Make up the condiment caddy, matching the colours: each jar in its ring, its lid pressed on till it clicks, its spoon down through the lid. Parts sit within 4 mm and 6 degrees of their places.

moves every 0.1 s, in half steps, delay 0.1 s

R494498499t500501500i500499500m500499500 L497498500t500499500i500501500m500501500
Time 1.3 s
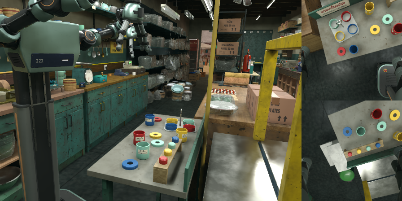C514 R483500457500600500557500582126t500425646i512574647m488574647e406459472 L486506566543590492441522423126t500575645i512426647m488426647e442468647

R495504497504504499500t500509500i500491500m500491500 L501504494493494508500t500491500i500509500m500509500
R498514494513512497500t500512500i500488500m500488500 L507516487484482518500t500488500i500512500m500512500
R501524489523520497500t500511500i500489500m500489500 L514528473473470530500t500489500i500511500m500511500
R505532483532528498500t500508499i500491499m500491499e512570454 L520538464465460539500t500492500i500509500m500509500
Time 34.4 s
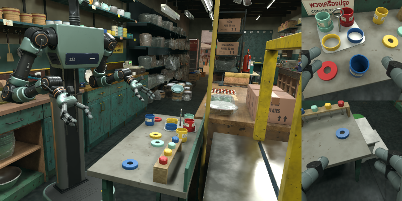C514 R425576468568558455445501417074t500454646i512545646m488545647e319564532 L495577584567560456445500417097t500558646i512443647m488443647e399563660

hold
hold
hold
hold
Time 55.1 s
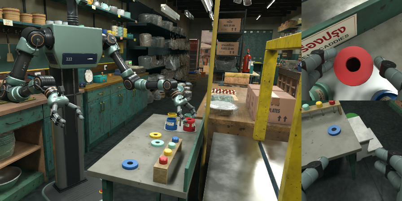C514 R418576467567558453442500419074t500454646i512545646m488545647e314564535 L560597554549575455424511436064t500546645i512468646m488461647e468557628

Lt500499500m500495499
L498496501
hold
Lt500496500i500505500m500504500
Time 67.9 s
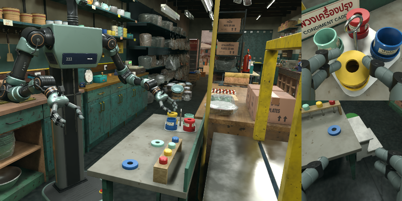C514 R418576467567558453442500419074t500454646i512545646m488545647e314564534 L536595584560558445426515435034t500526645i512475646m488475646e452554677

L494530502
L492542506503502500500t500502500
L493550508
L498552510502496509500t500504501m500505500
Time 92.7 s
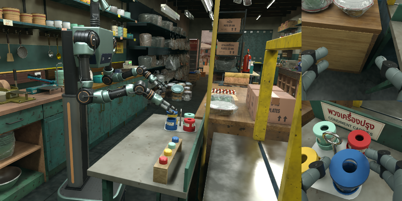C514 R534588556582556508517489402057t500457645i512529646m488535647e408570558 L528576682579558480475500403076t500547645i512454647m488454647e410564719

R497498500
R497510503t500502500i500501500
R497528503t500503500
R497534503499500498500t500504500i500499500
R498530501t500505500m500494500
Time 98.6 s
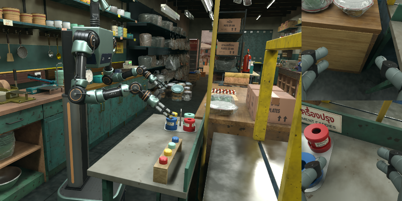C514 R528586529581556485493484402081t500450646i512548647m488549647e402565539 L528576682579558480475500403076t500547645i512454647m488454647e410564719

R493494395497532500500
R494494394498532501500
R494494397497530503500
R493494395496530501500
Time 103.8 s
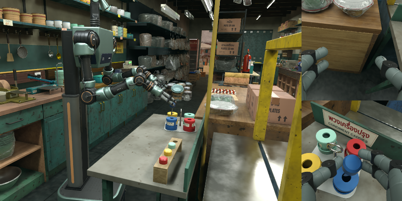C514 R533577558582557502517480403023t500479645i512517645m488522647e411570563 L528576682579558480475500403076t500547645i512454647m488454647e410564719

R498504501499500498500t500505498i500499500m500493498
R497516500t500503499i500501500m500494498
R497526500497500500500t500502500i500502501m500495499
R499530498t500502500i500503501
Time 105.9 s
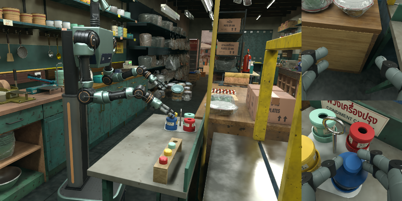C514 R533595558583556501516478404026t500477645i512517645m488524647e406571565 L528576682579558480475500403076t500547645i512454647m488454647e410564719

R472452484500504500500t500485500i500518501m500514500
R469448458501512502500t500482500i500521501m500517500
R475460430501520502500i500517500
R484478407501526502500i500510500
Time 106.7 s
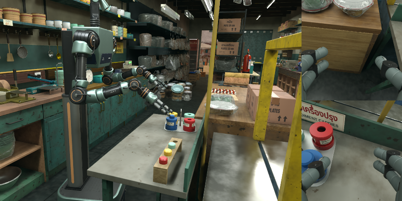C514 R526584533579558482493480402069t500456645i512543646m488543647e402567544 L528576682579558479475500403076t500547645i512454647m488454647e410564719

R491498397501530502500
R492498398501530502500
R493496395500532503500
R493496395500532503500
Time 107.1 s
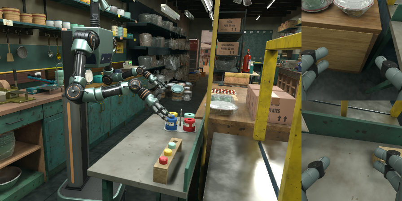C514 R524584511573560467473481406070t500456645i512543646m488543647e403561530 L528576682579558479475500403076t500547645i512454647m488454647e410564719

R492498398501530502500
R492498398501530502500
R492498398503530503500
R494498400503530503500
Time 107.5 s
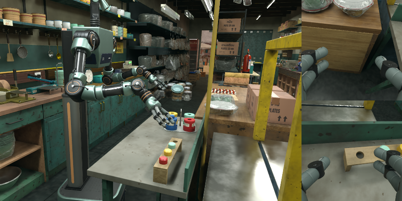C514 R523584488563561452452481414070t500456645i512543646m488543647e407555520 L528576682579558480475500403076t500547645i512454647m488454647e410564719

R494496410500528503500
R495496427498522501500
R495496453500514500500
R495498481500506500500
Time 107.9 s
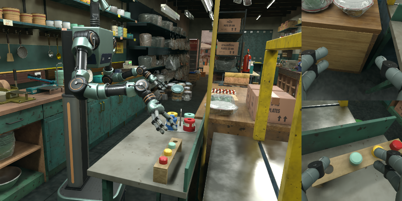C514 R522584468551563441437481425070t500456645i512543646m488543647e413551516 L528576682579558480475500403076t500547645i512454647m488454647e410564719

R496498498
hold
hold
hold
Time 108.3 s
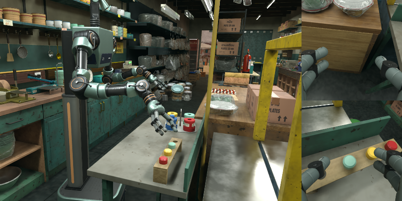C514 R521584466549563440435481427070t500456645i512543646m488543647e414550516 L528576682579558480475500403076t500547645i512454647m488454647e409564719

hold
hold
R500496503
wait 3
R502518493t500508500i500491500m500492499
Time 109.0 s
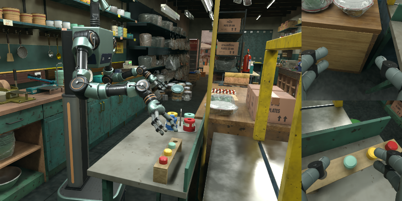C514 R521584466549563440435481427070t500456645i512543646m488543647e414550516 L528576682579558480475500403076t500547645i512454647m488454647e410564719

R509538485t500512500i500488500m500488499
R513550482t500512500i500488500m500488500
R513546482t500512500i500488500m500488500
R508536488t500512500i500488500m500488500
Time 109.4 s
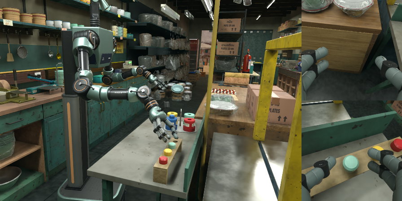C514 R523591463549563440435481427050t500466646i512533647m488534646e417552519 L528576682579558480475500403076t500547645i512454647m488454647e410564719

R503524495500500500500t500503500i500498500m500498500
R500512497t500512497i500491498m500491498
Rt500504500i500496500m500495500
Rt500511497i500492498m500492498
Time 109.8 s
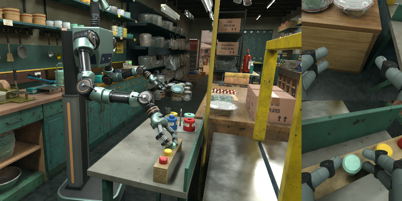C514 R525597461549563440435481427027t500478645i512523646m488523646e420553521 L528576682579558480475500403076t500547645i512454647m488454647e409564719

Rt500517493i500488496m500486496
Rt500516493m500487495
Rt500513495i500493498m500486496
R497484500t500508498i500499501m500488497
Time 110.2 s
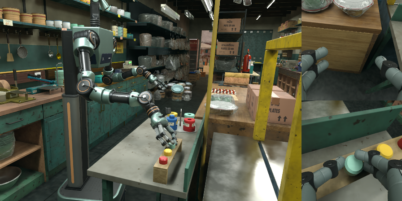C514 R525597461549563440435481426018t500482643i512511642m488524646e421553521 L528576682579558480475500403076t500547645i512454647m488454647e409564719

R497460500t500507499i500502502m500489498
R497436500t500505499i500503502m500490498
R498420501t500503499i500504501m500491497
R502418512500498500500t500501500i500505501m500493498
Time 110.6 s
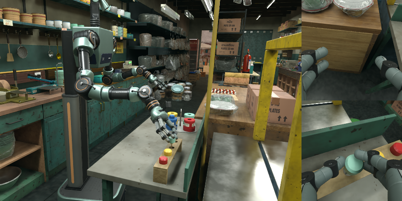C514 R525588461549563440435481427019t500482644i512512644m488524647e419551518 L528576682579558480475500403076t500547645i512454647m488454647e409564719

R508422529500492500500t500499500i500505501m500494498
R516440554500482500500i500504501m500495499
R523466579500474500500i500503501m500496499
R527484597500470500500t500503499i500501500m500495499
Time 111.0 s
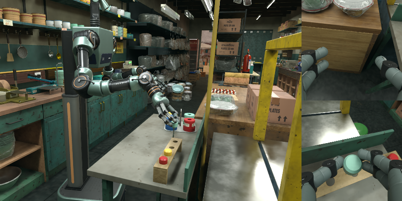C514 R528574469554563445442480421024t500479645i512518645m488523646e418548514 L528576682579558480475500403076t500547645i512454647m488454647e409564719

R528490601500468500500t500506499i500499500m500494499
R529490603500466500500t500506498i500498499m500493498
R529490600500466500500t500506498
R529490600500466500500i500498500
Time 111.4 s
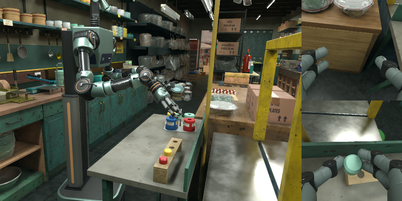C514 R534572491566563459462480410022t500480645i512517645m488523647e419553520 L528576682579558480475500403076t500547645i512454647m488454647e410564719

R529492600500468500500t500504499i500500501m500494498
R529494603502468499500m500494499
R530494604502466499500t500503500
R532496603500466500500t500502500i500501500
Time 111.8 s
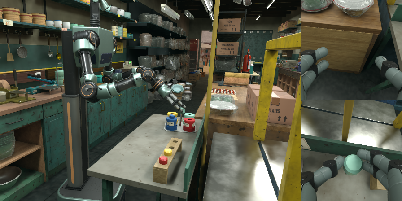C514 R540571510573563473481480404022t500480645i512517646m488523647e422558530 L528576682579558480475500403076t500547645i512454647m488454647e410564719

R532500603500466500500t500501500m500495499
R531502599500466500500i500502500m500496499
R529504600502466499500t500501499
R529506600502468499500m500497499
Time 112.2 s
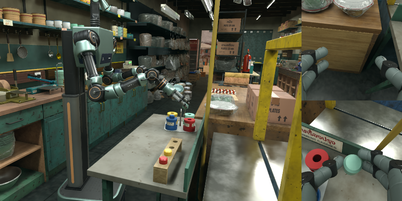C514 R549572534577563494509480402024t500479646i512518646m488523647e429562542 L528576682579558480475500403076t500547645i512454647m488454647e410564719

R531508599500468500500i500501500
R530510601500466500500
R532510600500466500500t500505499i500499500m500495499
R531510599500466500500t500506498i500497499m500494498
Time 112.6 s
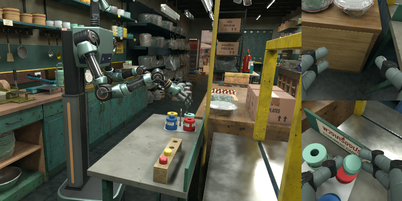C514 R556574556577563513532480407025t500479645i512519646m488523647e435563555 L528576682579558480475500403076t500547645i512454647m488454647e409564719

R530508597500468500500t500506498
R526508590503470500500t500505499i500498500
R521506570503476500500t500503499
R512504544500484500500i500501501m500494499
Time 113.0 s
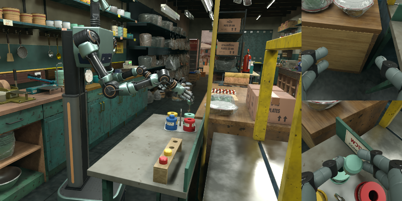C514 R562576576572563530551481416022t500480645i512517645m488523647e443561566 L528576682579558480475500403076t500547645i512454647m488454647e409564719

R504500520m500495499
Rt500502499i500502500m500496499
Rt500501500
hold
Rt500503500m500495499
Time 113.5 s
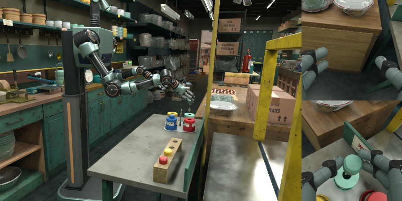C514 R564577580570563533556480419024t500479645i512518646m488523647e446559569 L528576682579558480475500403076t500547645i512454647m488454647e409563719

Rt500504499i500499500
R497498497
R496498495
Rt500502499i500501500m500496499
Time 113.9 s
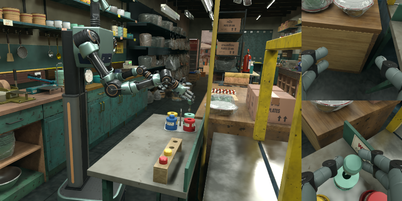C514 R564577580570563533556481419024t500479645i512518646m488523647e446559568 L528576682579558480475500403076t500547645i512454647m488454647e409563719

hold
Rm500497499
R499500498m500496499
R498510501499500498500t500504499i500499500m500495499
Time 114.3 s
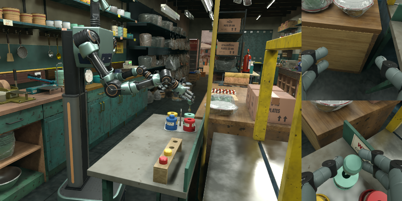C514 R563577580570563533555481419024t500479645i512519646m488523647e446559568 L528576682579558480475500403076t500547645i512454647m488454647e409564719

R498520504498500494500m500494499
R497530505t500505499i500498500
R497534503t500504499i500499500
R497536500t500503499m500495498
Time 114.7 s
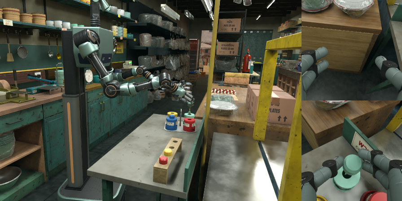C514 R563582581572562532555478419023t500480645i512517646m488523647e444560569 L528576682579558480475500403076t500547645i512454647m488454647e409564719

R499538498t500502500i500501501m500496499
R497542500t500501500
R497544500i500502500m500497499
R497534500
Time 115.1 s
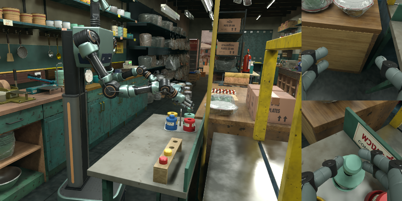C514 R563591581572562532555478419024t500479646i512518647m488523647e443561569 L528576682579558480475500403076t500547645i512454647m488454647e409564719

R499520498
R499508498t500501499
hold
hold
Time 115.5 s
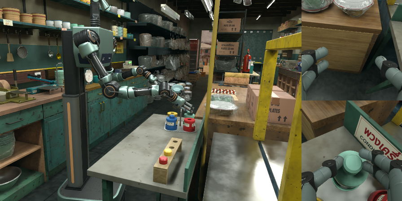C514 R564595581572562532555478419025t500479645i512519646m488523647e442561569 L528576682579558480475500403076t500547645i512454647m488454647e409564719

R497498500t500504499i500498500m500495499
Rm500496499
Rt500501500i500499500m500499500
R497496500t500499500i500502500m500501500
Rt500497500i500504500m500502500
R496492498t500496500i500505500m500503500
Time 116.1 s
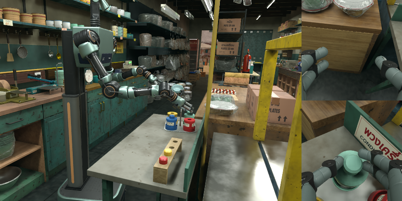C514 R563595581572562532555478419025t500479645i512518646m488524647e442561569 L528576682579558480475500403076t500547645i512454647m488454647e409564719

R488476494t500495500i500506500m500505500
R479454486t500488500i500513500m500512500
R470432473500506500500t500481500i500520501m500519500
R466422458500514500500m500514500
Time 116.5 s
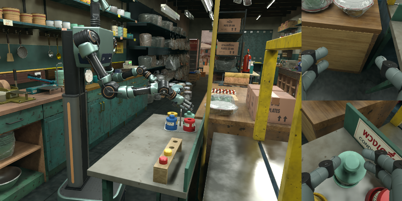C514 R561590579572562532555478419038t500472645i512526646m488529647e440562568 L528576682579558479475500403076t500547645i512454647m488454647e409564719

R467432437499524498500i500511500
R467454418500530497500t500496500
R466476407500534497500
R465488400500536497500
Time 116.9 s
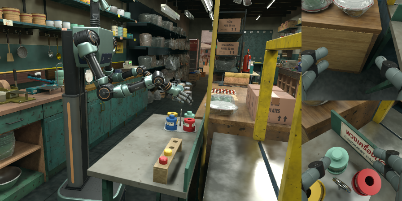C514 R555577567576561521542478412068t500457645i512542647m488543647e435565563 L528576682579558479475500403076t500547645i512454647m488454647e409563719

R466498401500534497500
R464502398500534497500
R465506400499532498500
R466508401499532498500
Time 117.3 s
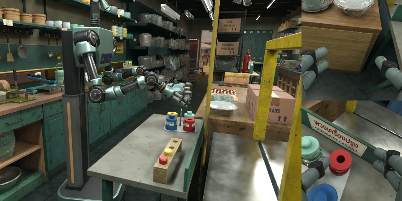C514 R547576545580560501518478404069t500456646i512543647m488543647e425566551 L528576682579558479475500403076t500547645i512454647m488454647e409563719

R466508401500534497500
R466508401500534497500
R466508401499532498500
R465510400499534498500
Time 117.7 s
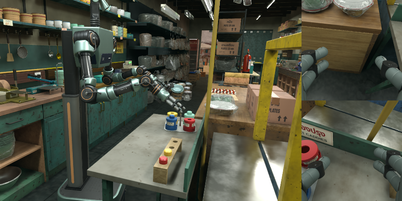C514 R540578524579559482494478403069t500456646i512543647m488543647e418564538 L528576682579558479475500403076t500547645i512454647m488454647e410564719

R465508400500534497500
R465508400500534497500
R466506401499532498500
R466508401499532498500
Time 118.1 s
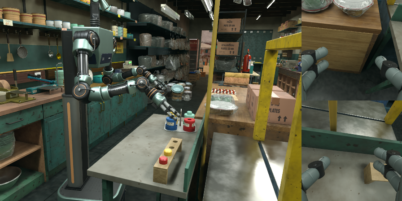C514 R533580502573558463471478407069t500456646i512543647m488543647e412559527 L528576682579558479475500403076t500547645i512454647m488454647e410564719

R466508401499534498500
R468508403499534498500
R468508403499534498500
R468508403500532497500
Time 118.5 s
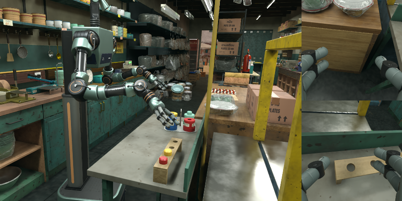C514 R526582480563557447449478417069t500456646i512543647m488543647e410554520 L528576682579558480475500403076t500547645i512454647m488454647e410564719

R466508401500532497500
R469506404499532498500
R473504422499528498500
R480502444499520498500
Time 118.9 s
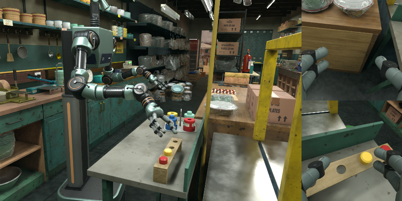C514 R519584459549556434431479431069t500456646i512543647m488543647e413550515 L528576682579558480475500403076t500547645i512454647m488454647e410564719

R488500469
R495498491500504500500
hold
hold
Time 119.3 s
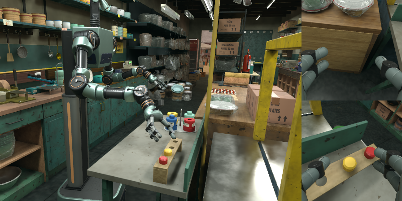C514 R516585450544556429425479437069t500456646i512543647m488543647e415548514 L528576682579558480475500403076t500547645i512454647m488454647e410564719

hold
hold
R498498504
hold
R498498504
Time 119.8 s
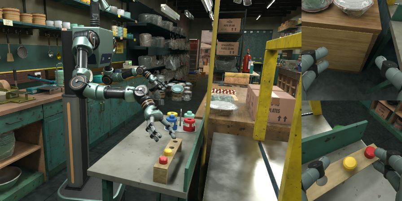C514 R516585451543556429424479438069t500456646i512543647m488543647e415549514 L528576682579558480475500403076t500547645i512454647m488454647e410564719

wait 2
R498496501
R500506497t500508500i500492500m500492500
R506524488t500512500i500488500m500488500
R508538481t500512500i500488500m500488500
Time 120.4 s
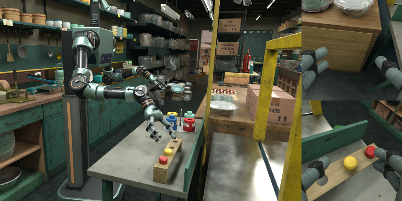C514 R517586451543556429424479438067t500457646i512542647m488542647e415549514 L528576682579558480475500403076t500547645i512454647m488454647e410564719

R510542477t500512500i500488500m500488500
R509538482t500512500i500488500m500487500
R506528488t500503499i500497499m500497499
R502516496t500513496i500490497m500490497
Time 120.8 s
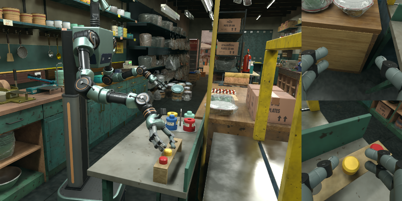C514 R519594446543556429424479438036t500473646i512527647m488527647e421550517 L528576682579558480475500403076t500547645i512454647m488454647e410564719

Rt500502500i500498500m500498500
Rt500511497i500492498m500491498
Rt500519493i500487496m500483495
Rt500523489i500483494m500479492
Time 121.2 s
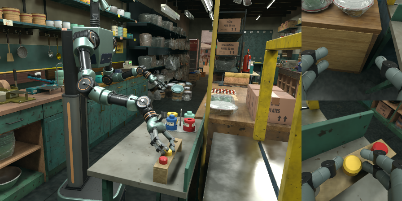C514 R519597446543556429424479438026t500478645i512521645m488523646e422551518 L528576682579558480475500403076t500547645i512454647m488454647e409564719

Rt500517493i500490497m500481493
R497498500t500514495i500497500m500482495
R496498498t500509498i500504503m500484496
Rt500506499i500506503m500486497
